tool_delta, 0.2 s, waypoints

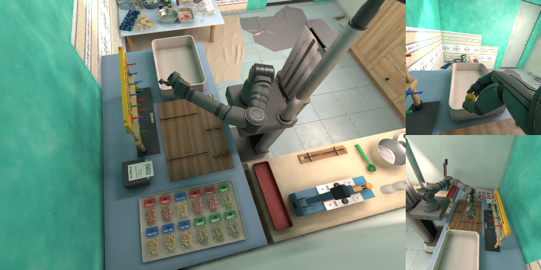R -147 786 680, -58 77 26, 33 -7 94, 15, tips 13 25 104, 18 51 105, 3 52 105. Base. Camera 1001, 3 90 44, 100 -3 0

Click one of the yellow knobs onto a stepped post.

R572510504514503483486t501516495i499491497m500494498 B500500500
